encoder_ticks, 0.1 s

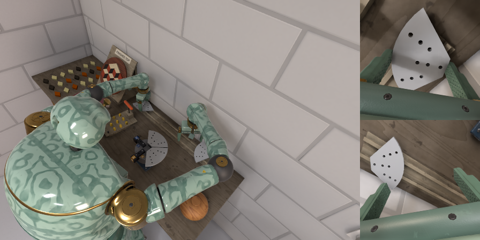R joints 107 32 -97 88 129 -104 49, 555 -164 142, -1 1 -100, -63 78 1, 106. L joints 85 22 -73 44 105 -105 -19, 658 264 30, 0 0 -100, 95 32 0, 87. Torso joints 260. Base. Camera -29 -420 992, 58 33 -75, 59 -80 10
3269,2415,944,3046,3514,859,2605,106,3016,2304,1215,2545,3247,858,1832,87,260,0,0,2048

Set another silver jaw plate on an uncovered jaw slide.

3237,2431,931,2960,3477,893,2630,106,3016,2303,1215,2545,3247,858,1831,78,260,0,0,2048
